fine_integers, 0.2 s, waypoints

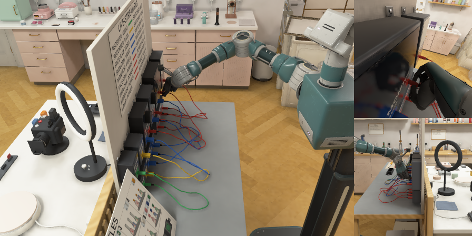R 636 -448 163, 50 -4 -87, -9 -100 0, 1, tips 15 36 105, 18 61 109, 7 45 63, -10 43 56, -22 42 51. Base. Camera 579 897 972, -1 -81 -58, -100 3 -3
63636,-44753,16316,30119,-1329,8075,142,1501,3638,10491,1794,6092,10919,655,4468,6257,-1037,4296,5599,-2209,4183,5082,0,0,0

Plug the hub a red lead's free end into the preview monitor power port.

62749,-44570,17963,30134,-1265,8063,357,1498,3384,10494,1794,6177,10870,653,4466,6266,-1045,4296,5584,-2220,4182,5025,0,0,0
